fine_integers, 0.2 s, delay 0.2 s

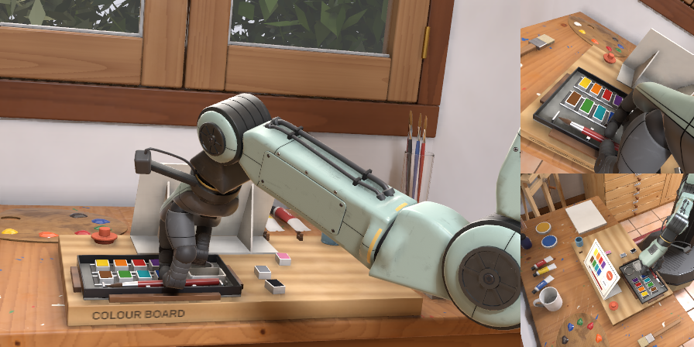R 615 120 39, -1 14 -99, 91 -41 -7, 0, tips 23 42 128, 25 67 130, 8 54 78, -14 51 69. Base. Camera -205 642 397, 76 -62 -20, -61 -79 9
61461,11969,3925,-25353,-16288,-1055,0,2255,4229,12776,2479,6685,13031,832,5351,7777,-1363,5072,6886,0,0,0

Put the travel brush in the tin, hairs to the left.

61441,12027,3919,-25351,-16285,-1038,1091,2252,3479,12873,2380,7625,13033,832,5351,8477,-1363,4972,7486,-3,-10,0
